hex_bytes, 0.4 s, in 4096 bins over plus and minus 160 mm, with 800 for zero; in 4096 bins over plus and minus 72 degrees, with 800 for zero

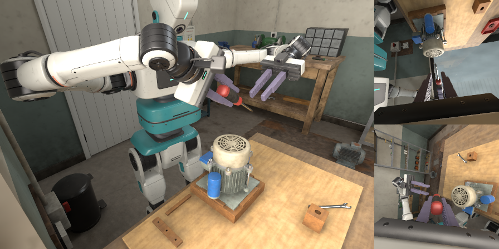R 109 205 515, 61 57 55, -42 82 -38, 28. L 219 242 617, -66 44 -61, 68 0 -74, 30. Base. Camera 597, -1 49 87, 100 2 0

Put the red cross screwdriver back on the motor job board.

800800800800800800FF48017FF839800800800C4B800800800
